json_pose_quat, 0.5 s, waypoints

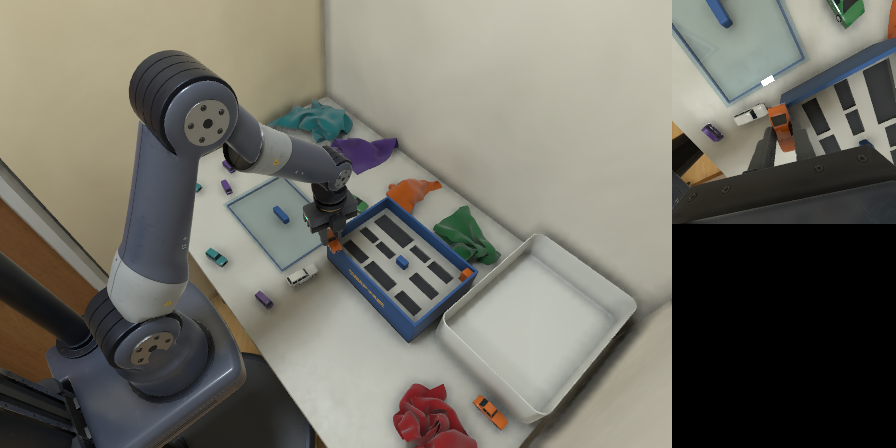R 476 29 931, -1 0 -100, 98 -21 -1, 25. Base. Camera 150 -399 1690, 38 47 -80, 78 -63 -1
{"arm": {"position": [0.476, 0.029, 0.931], "rotation": [0.001, -0.777, -0.630, 0.004], "gripper": 0.025}, "base": [0.000, 0.000, 0.000]}

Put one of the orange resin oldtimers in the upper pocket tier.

{"arm": {"position": [0.527, -0.005, 0.891], "rotation": [-0.001, -0.709, -0.706, 0.001], "gripper": 0.000}}
